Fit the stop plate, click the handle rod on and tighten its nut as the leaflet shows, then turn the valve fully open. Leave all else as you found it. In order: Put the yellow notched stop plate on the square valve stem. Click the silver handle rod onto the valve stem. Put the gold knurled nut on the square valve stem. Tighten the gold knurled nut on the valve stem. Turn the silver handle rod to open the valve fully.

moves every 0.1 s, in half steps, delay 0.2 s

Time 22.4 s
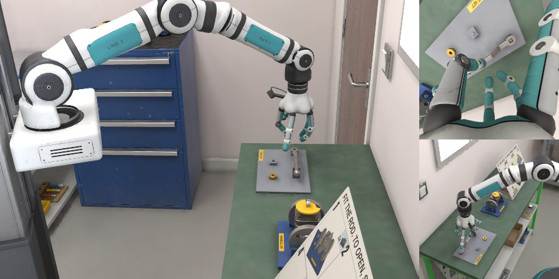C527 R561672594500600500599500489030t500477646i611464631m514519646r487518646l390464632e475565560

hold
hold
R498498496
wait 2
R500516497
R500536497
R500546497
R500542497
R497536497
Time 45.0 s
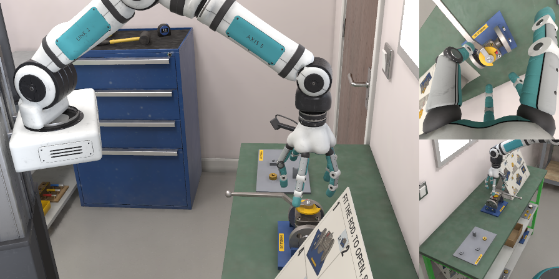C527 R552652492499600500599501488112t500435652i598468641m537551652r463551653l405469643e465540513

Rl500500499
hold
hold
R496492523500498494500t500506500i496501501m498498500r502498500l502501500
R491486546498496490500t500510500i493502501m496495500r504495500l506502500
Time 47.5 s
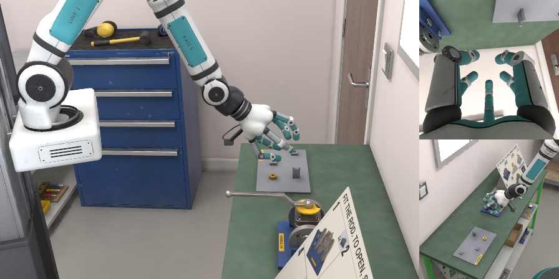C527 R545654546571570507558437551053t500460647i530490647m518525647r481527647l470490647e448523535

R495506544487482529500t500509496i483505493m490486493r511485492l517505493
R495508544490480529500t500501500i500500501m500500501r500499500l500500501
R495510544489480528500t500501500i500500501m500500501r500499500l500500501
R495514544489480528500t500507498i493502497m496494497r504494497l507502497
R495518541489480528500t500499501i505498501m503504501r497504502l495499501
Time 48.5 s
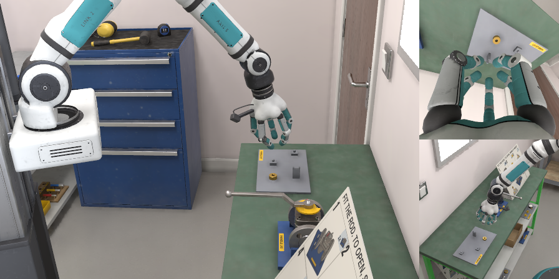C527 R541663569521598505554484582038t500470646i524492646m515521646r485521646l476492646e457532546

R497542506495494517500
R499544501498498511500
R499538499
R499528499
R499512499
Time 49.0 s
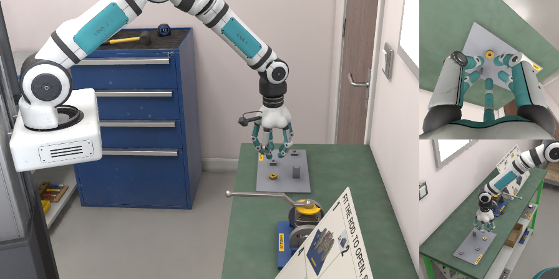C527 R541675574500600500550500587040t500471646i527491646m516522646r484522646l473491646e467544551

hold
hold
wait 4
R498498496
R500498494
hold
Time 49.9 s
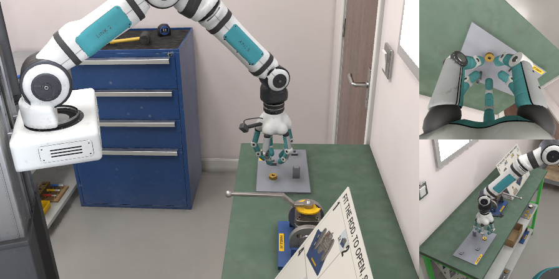C527 R541679574500600500550500587040t500471646i527491646m516522646r484522646l473491646e469547551

hold
hold
R497518500
R499538501
R499548501
R499546499
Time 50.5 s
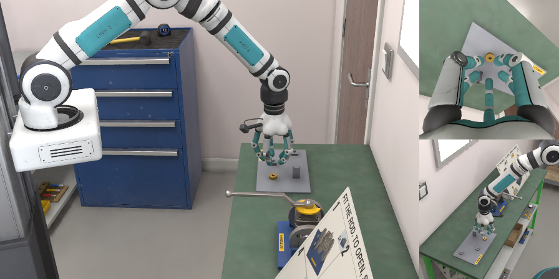C527 R541680573500600500550500587040t500471646i527491646m516522646r484522646l473491646e469548551

R497538497
R497528497
R499522499
R499518499
R499510499
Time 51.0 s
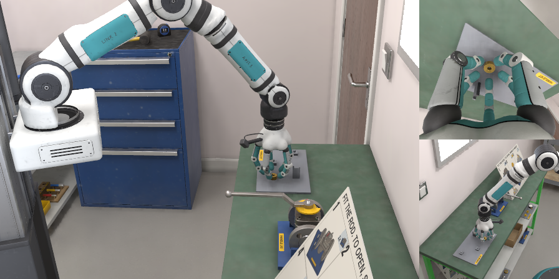C527 R541692574500600500550500587040t500471646i527491646m516522646r484522646l473491646e473555553

hold
Rt500501500i499501500m499499500r501499500l501500500
Rt500504500i496501500m497496500r503497500l504501500
hold
R498500496t500504500i496502500m497496500r503497500l504502500
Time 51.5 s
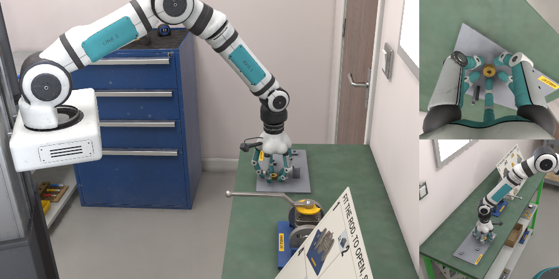C527 R541694574500600500550500587039t500472646i527491646m516522646r484522646l474491646e474557553

Rt500504500i496502500m497496500r502496500l504502500
Rt500504500i496502500m496495499r502496500l504502500
Rt500504500i495501500m496495499r502496500l505501500
Rt500504500i495501500m496494499r503496500l505501500
Rt500504500i495501500m496495500r503496500l505501500
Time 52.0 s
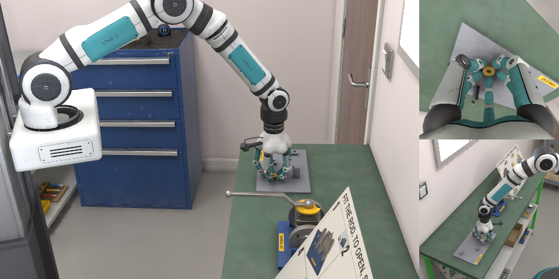C527 R541694574500600501550499587029t500478646i521493647m514519648r487517646l479493647e474557553

Rt500504500i499500500m497496500r503496500l505501500
Rt500503498i494501497m496495497r503496497l506502497
Rt500511494i483505490m490486490r510487490l517505490
Rt500518488i473508482m483478481r515479482l526508481
Rt500520488i471509480m483477480r517478481l528509480
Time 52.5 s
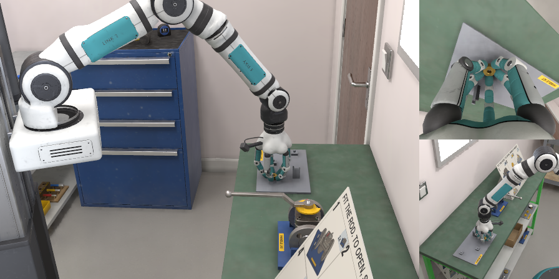C527 R541694574500600500550500587020t500481647i518494647m511514647r490514647l483495647e474557553

Ri472508481
Rt500519488l527507481
R499496499
R499484499m483479481
R499472499
R499466499
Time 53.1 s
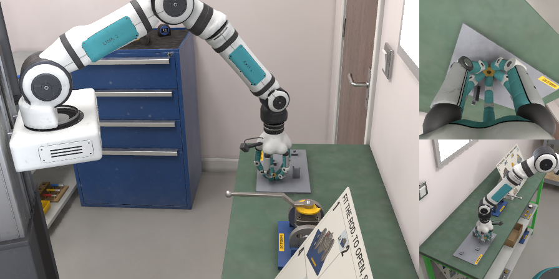C527 R541694574500600500550500587017t500483646i517496646m510513646r490512645l484496646e474557553

R497468497
R500472497
R500480497
R500490497
R499494499
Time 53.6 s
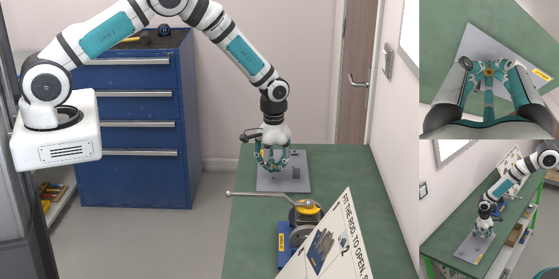C527 R541687574500600500550500587017t500483646i517496646m510513646r490512645l484496646e472552552

hold
Ri473506481m483479481r517480482l527506481
R500494494
R501478484
R503458470500498500500
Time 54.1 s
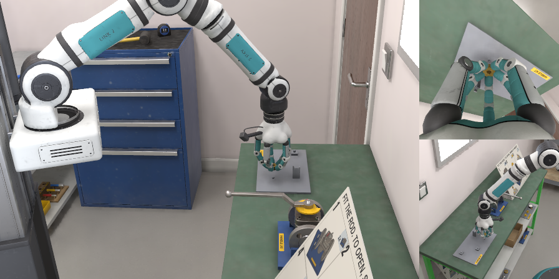C527 R541686574500600500550500587017t500483646i517495646m510513646r490512645l484495646e471551552

R503438455500488500500
R506428446500478500500
R504434447500472500500
R505448453500468500500
R503460457499464501500
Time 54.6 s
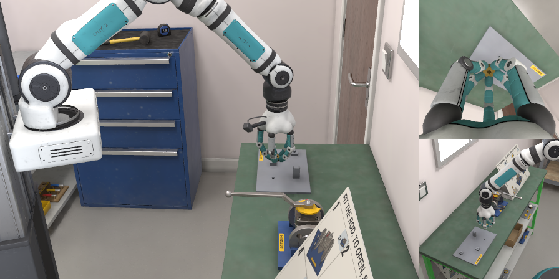C527 R542672564500600500539500592017t500483646i517495646m510513646r490512645l484495646e467543546

R502464456499464501500
R503466455500464500500
R503468452500464500500r518481483l528505481
R504472450500464500500
R504476450500464500500
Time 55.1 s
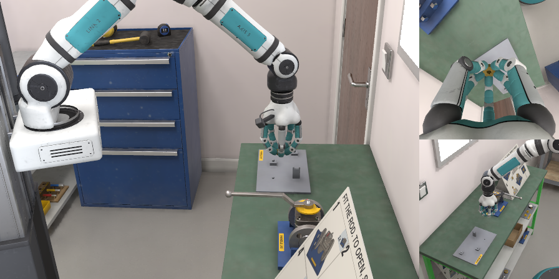C527 R543662553500600500510500600017t500483646i517495646m510513646r490512645l484495646e464537540

R506478449500464500500i472505482
R506478449499464499500
R504482447499466499500
R503484446500466500500
R506486446500464500500
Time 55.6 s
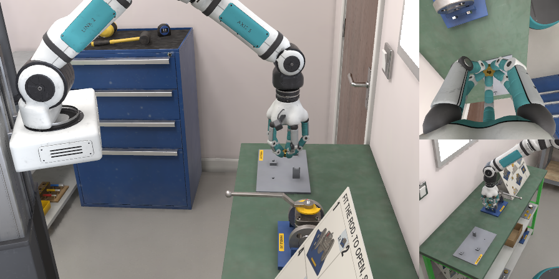C527 R545656539500600500475500597017t500483646i517495646m510513646r491512645l484495646e462534534

R506490446500464500500
R503492446500464500500
R504492445500464500500
R506492446499464499500
R504494447499464499500
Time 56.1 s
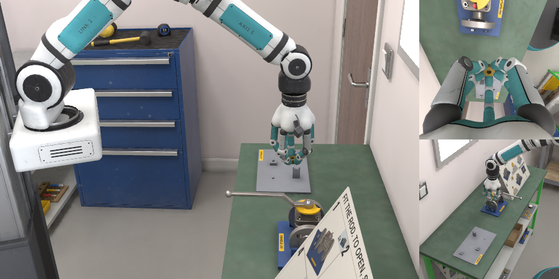C527 R547653523500600500441500581017t500483646i517495646m510513646r491512645l484495646e462534527

R504494445500466500500t500520487i472505481m482480482l528505481
R504494442500466500500
R504492436500470500500
R506492433500476500500
R505496440500484500500
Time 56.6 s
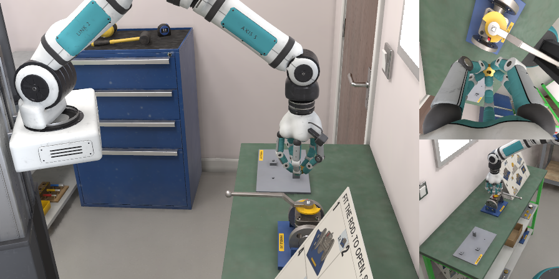C527 R549652508500600500418500557017t500483646i517495646m510513646r491512645l484495646e462535521

R503502452499492499500
R501508469499496499500
R501510484
R500508494
hold
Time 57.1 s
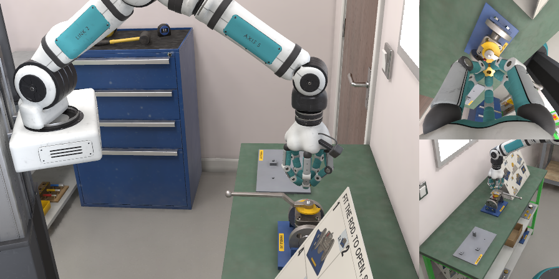C527 R550653495500600500412500547017t500483646i517495646m510513646r491512645l484495646e464538514

hold
hold
Rl528504481
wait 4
R496498502
hold
hold
hold
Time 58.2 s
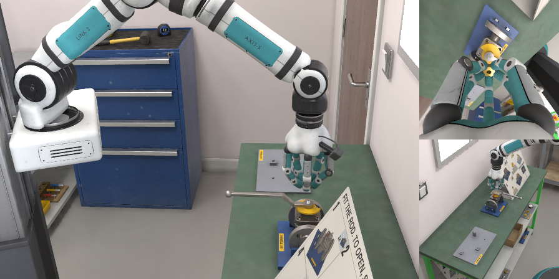C527 R551654495500600500412500548017t500483646i517495646m510513646r491512645l484495646e464539514

R501512496t500522486i470505479m481478480r518480482l530505479
R504528490
R502532489i469505478r519480481l530505478
R500524494
R499516499
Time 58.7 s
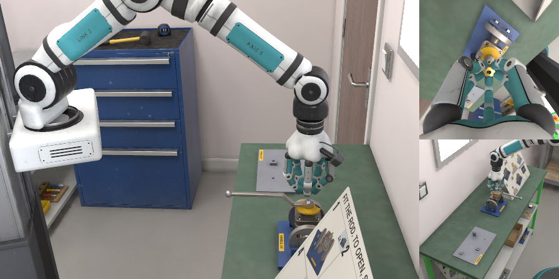C527 R551657494500600500412500548017t500483646i517495646m510513646r491512645l484495646e466541513

R497510500
R497510500
R497508500
R497506500
hold
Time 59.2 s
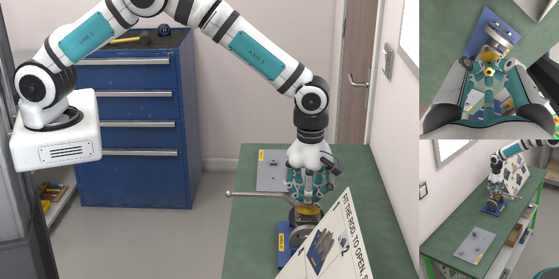C527 R551662493500600500412500548017t500483646i517495646m510513646r491512645l484495646e468543513

hold
R497502500501506501500
R499502499501518501500
R499502499500550500500
R499502499500584500500
R499502499500600500500
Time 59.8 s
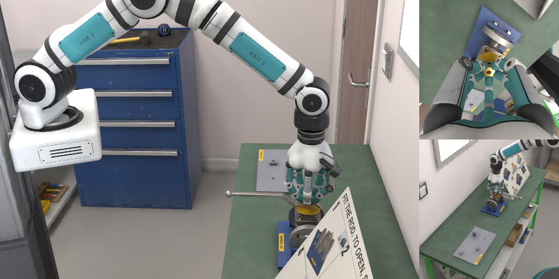C527 R552662493500600500418500557017t500483646i517495646m510513646r491512645l484495646e468544512

R499502499500604500500t500522485r518480482l531504478
R497502500500604500500
R497502500500604500500
R496502499500604500500
R496502499500604500500
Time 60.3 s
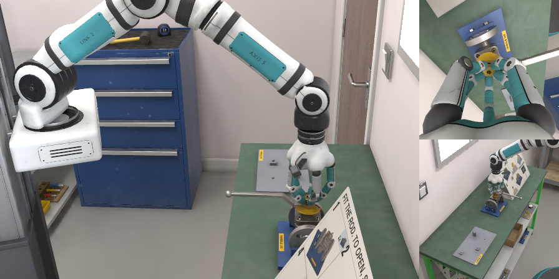C527 R552662493500600500498500600017t500483645i517495646m510513646r491512645l484495646e468544512

R496502499500604500500
R496502499501604501500
R496502499501604501500
R494502500500604500500l531503478
R494502500500604500500
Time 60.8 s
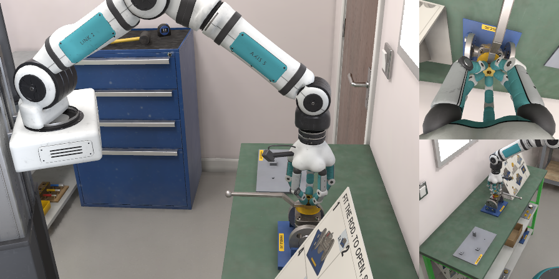C527 R552662492500600500576500565017t500483645i517495646m510513646r491512645l484495646e468544512

R496502502500604500500
R496500502500604500500
R496500502500604500500
R496502502500604500500
R496500502500602500500
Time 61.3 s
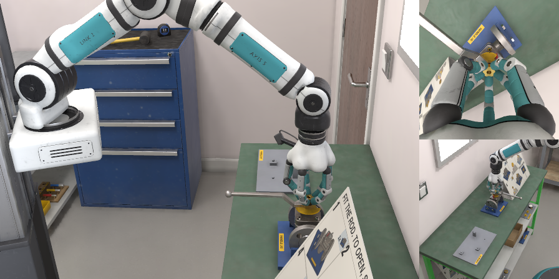C527 R552662492500600500596500474017t500483645i517495646m510513646r491512645l484495646e468544512

R496500502500602500500
R497500503500604500500
R497500503500604500500
R497500503500602500500
R497500503500602500500
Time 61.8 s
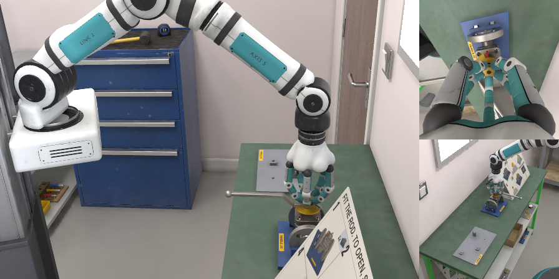C527 R552662492500600500522500403017t500483645i517495646m510513646r491512645l484495646e468545512

R497500503500602500500
R499500501500602500500t500519488i474506482m483481483r516483485l527505482
R499500501500604500500t500508496i488502494m492492494r507492495l512501494
R499500501499604499500t500499500i500499500m500500501r500499500l501500500
R499500501499602499500i500499500m501500500r500500499l500499500
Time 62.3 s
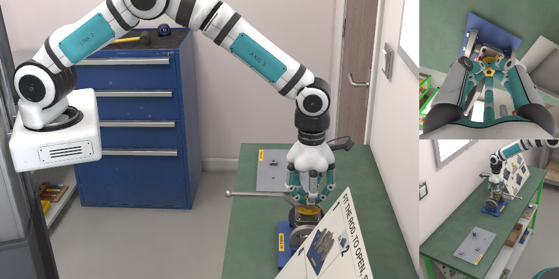C527 R551663492500600500432500427017t500483645i517495646m510513646r491512645l484495646e468545512

R499502501500602500500t500499500i500499500r500500499l500499500
R499502501500576500500i500500499m500500499r500500499l500499499
R500500500500534500500t500498499i501500499m500502499r499501499l499499499
Rt500494499i506498499m503507499r495506500l494497499
R497498500t500491500i509497500m505510499r493509500l490496499
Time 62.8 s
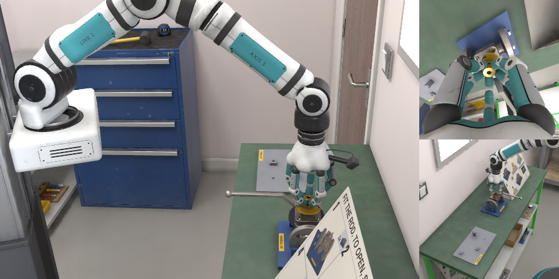C527 R552663493500600500400500500022t500480646i519494646m512514646r489514646l482495646e468545512

Rt500494501i507497501m504508500r494508501l492497500
Rm502504501r497504501l496499501
Rr500501501
R499496499500490500500m500499501
R497496500500452500500
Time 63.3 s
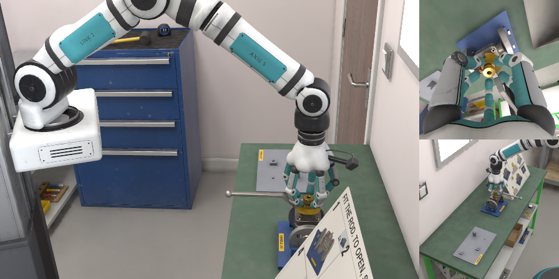C527 R552663493500600500400500501041t500472646i526491646m516523646r483523646l473491646e468544512

R497496500500416500500
R499498501500400500500
R499498501501396499500
R497498500501396499500
R499498499500398500500
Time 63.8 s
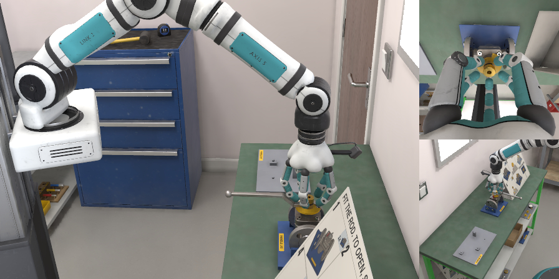C527 R552663493500600500419500441040t500472646i527491646m517522647r484523646l473491646e468544512

R499498499500398500500
R497498500500396500500
R497498500500396500500
R497498500500398500500
R497498500500398500500
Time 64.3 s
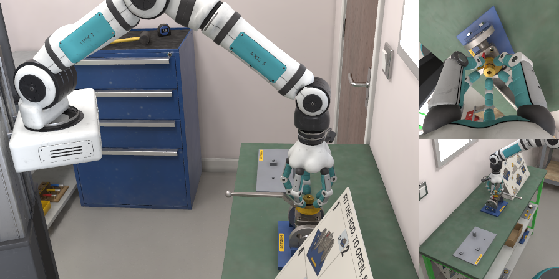C527 R552662492500600500505500400040t500472646i527491646m517522647r484523646l473491646e468544512

R497498500500396500500
R500498500500396500500
R500498500500398500500
R497498500500398500500
R497498500500396500500
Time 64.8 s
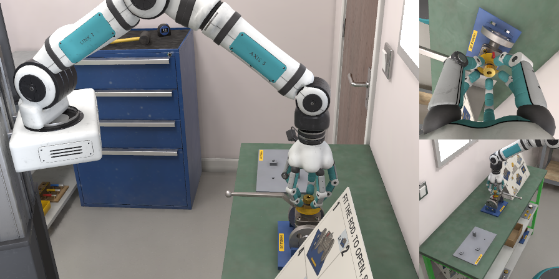C527 R552662492500600500586500449040t500472646i527491646m517522647r484523646l473491646e468544512

R497498500500396500500
R497498500500398500500
R497498500500398500500
R500498500500396500500
R500498500500396500500
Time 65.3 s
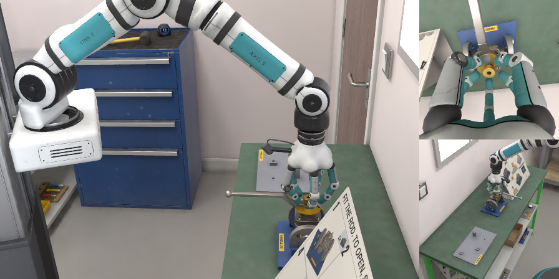C527 R552662492500600500590500543040t500472646i527491646m517522647r484523646l473491646e468544512

R497498500500396500500
R497498500500398500500
R497498500500398500500
R497498500500396500500i499501500m499499500r501499500l501500500
R497498500500396500500t500504500i496502500m497496500r503496500l504501500
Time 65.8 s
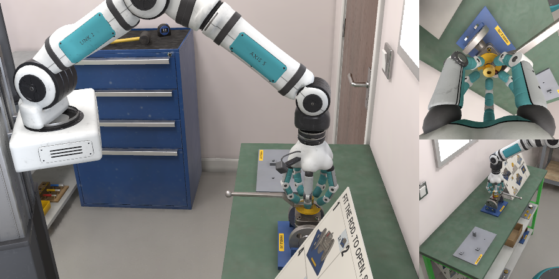C527 R552662492500600500514500599040t500472646i527491646m517522647r484523646l473491646e468544512

R497498500500398500500t500507500i492503500m495493500r504493500l507502500
R497498500500398500500t500510500i490503500m494492500r506492500l510503500
R497498500501398499500t500504500i495501500m497496500r503496500l505502500
R497498500501428499500t500504501i495502500m497496500r503496500l505502500
R497498500500472500500t500504498i492502496m495493496r504494496l507502496
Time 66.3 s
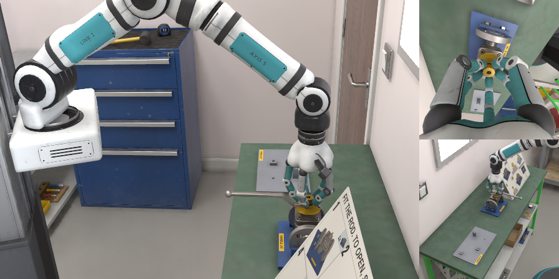C527 R552663492500600500425500567024t500480646i519494647m512516647r488516647l481494647e468544512

R499498501500524500500t500512493i482505489m489485489r511485489l517506490
R499498501500572500500t500512492i482505489r512486489l517506489
R499496501499598499500t500510494i485504491m491489492r509489492l514504492
R497496500499604499500t500512494i482505489m489487490r511486490l517503490
R499496499500604500500t500516491i476507484m485482485r514481485l523505486
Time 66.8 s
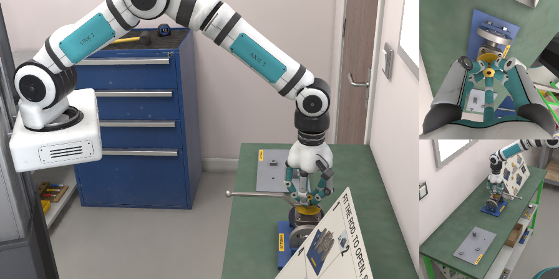C527 R552663492500600500435500576018t500482645i517495646m510512646r490514646l483496646e468544512

R499494499500604500500t500517490i475508483m484481484r515480484l524505484
R497494500500604500500m484482484r514480484
R497494500500604500500r514481485l523504485
R497494500500602500500t500516490i476507484m484483485
R497494500500602500500
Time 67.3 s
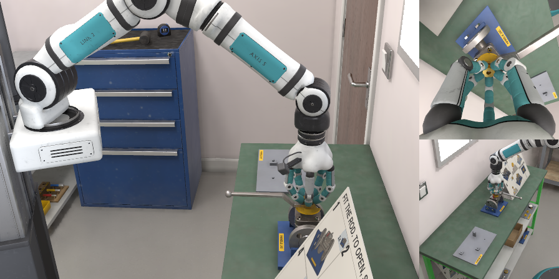C527 R552663493500600500528500596017t500483646i516495646m510512646r490513645l483496645e468544512

R497494500500604500500
R497494500500604500500
R496494499500604500500i476506484l523503485
R496494499500604500500
R497494500500602500500
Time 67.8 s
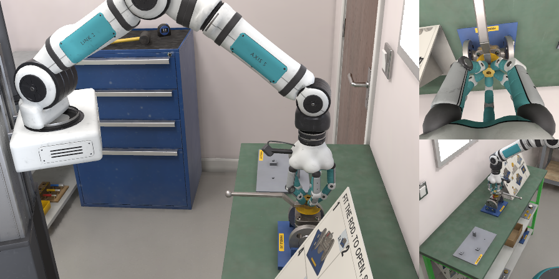C527 R552663492500600500595500530018t500483645i517495646m510512646r490513645l483496645e468544512

R496494502500602500500
R496494502500604500500
R496494502500604500500
R496494502500604500500m484483485r515482485l524502485
R496494502500604500500
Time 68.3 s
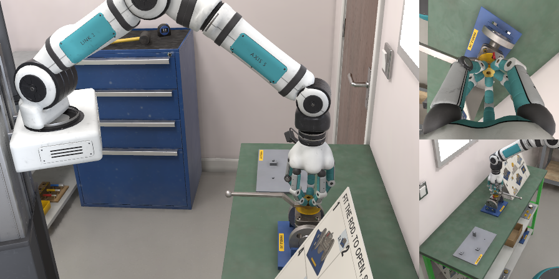C527 R552663492500600500578500437018t500483645i517495646m510512646r490513645l483495645e468544512

R496494502500602500500
R496494502500602500500
R497494503500604500500t500517490i475505483m483484485
R497494503500604500500
R497494503500604500500
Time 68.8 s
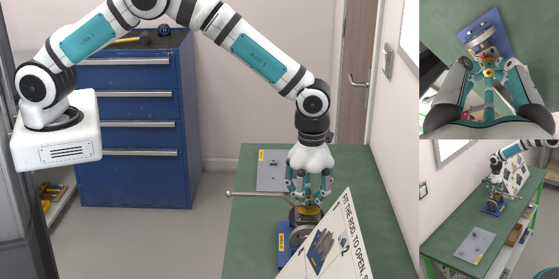C527 R552663492500600500491500400018t500483645i517495646m510512646r490513645l484495645e468544512

R497494503500604500500t500509495i487503492m491491493r508490493l513501493
R497494503500602500500t500500499i500501500m500499500r500499500l501500500
R499494501500602500500t500499500i501500500m501500500r500501500l499500500
R499494501500604500500m500501500
R499496501499588499500t500499500i500500499r500500499l500499499
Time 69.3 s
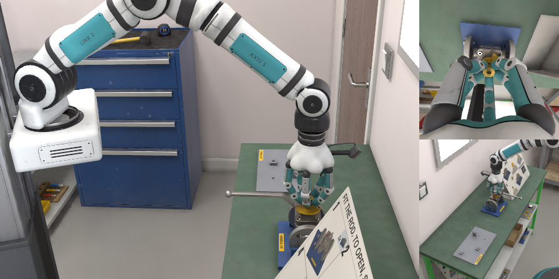C527 R552663492500600500412500453020t500481646i518495647m511513646r490514646l482495646e468545512

R497498500499546499500i501500499m499501499r499500499l500499499
R497498500500512500500t500495500i505498500m501504499r496503500l496498500
Rt500492500i508497500m504509499r494507500l492496500
R499498501500500500500i507497501m505509500r495507501
Rt500496501m503505501l495498501
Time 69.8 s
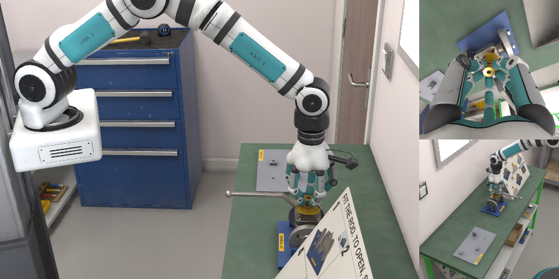C527 R552662492500600500400500501027t500478646i521494646m513516646r488517646l479494646e468544512

R497498500
hold
R497500500
R497500500500484500500
R497500500500444500500
R497498500500410500500
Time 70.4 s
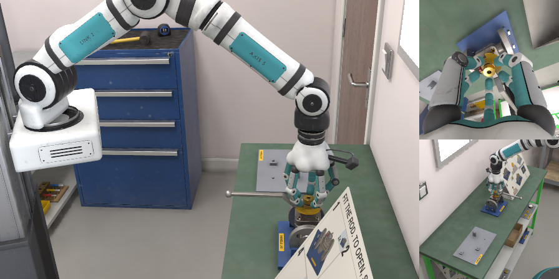C527 R552663492500600500400500501040t500472647i526492647m516523647r484522646l473491647e468544512

R497498500500398500500
R500498500500396500500
R500498500500396500500
R497498500500398500500
R497498500500398500500
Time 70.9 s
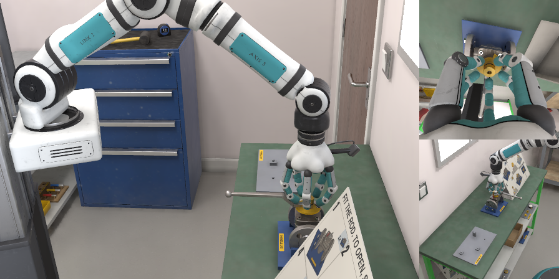C527 R552663492500600500422500438040t500472647i526492647m516523647r484522646l473491647e468545512

R497496500500396500500
R497496500500396500500
R497498500500398500500
R499498499501398501500
R499498499501396501500
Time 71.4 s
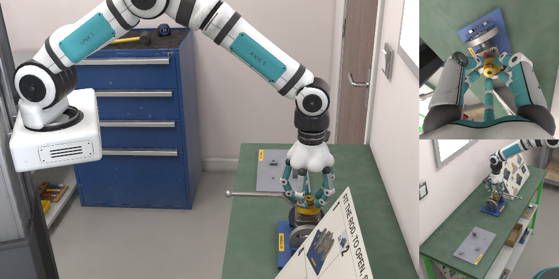C527 R552663492500600500509500400040t500472647i526492647m516523647r484522646l473491647e468544512

R497498500500396500500
R497498500500398500500
R499498501500398500500
R499498501500396500500
R497498500500396500500
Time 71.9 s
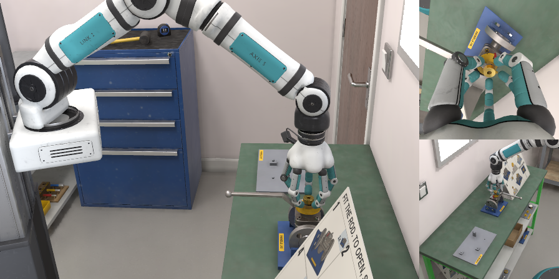C527 R552663492500600500592500461040t500472647i526492647m516523647r484522646l473491647e468544512

R497498500500398500500
R497498500500398500500
R497498500500396500500
R499498499500396500500
R499498499500398500500
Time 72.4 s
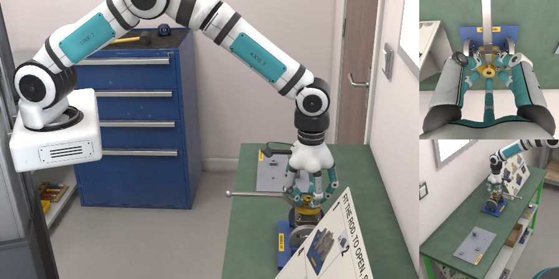C527 R552663492500600500589500546040t500472647i526492647m516523647r484522646l473491647e468544512

R497498500500398500500
R497498500500396500500
R499498501500396500500t500502500i498501500m499498500r501499500l502501500
R499498501500398500500t500506500i495502500m497495500r503496500l506502500
R497498500500398500500t500509500i492503500m495493500r505493500l509503500
